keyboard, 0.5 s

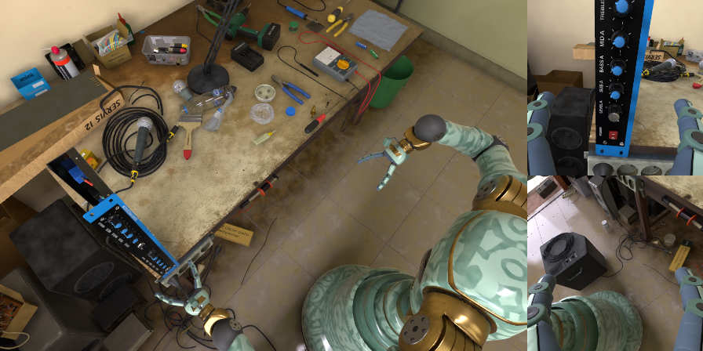R 294 694 383, -69 61 -38, -27 27 92, 83, tips 0 -49 96, 0 48 97. L -180 768 134, -74 0 67, 67 0 74, 83, tips 0 49 96, 0 -48 97. Camera 892, 3 88 47, 100 -3 0

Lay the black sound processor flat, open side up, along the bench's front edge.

R> a36 r19 s4 i13 q7 j2 x19 thumb 0 3 0 index 0 -2 -1 L> a35 r1 w34 q4 x24 thumb 0 -6 1 index 0 8 1
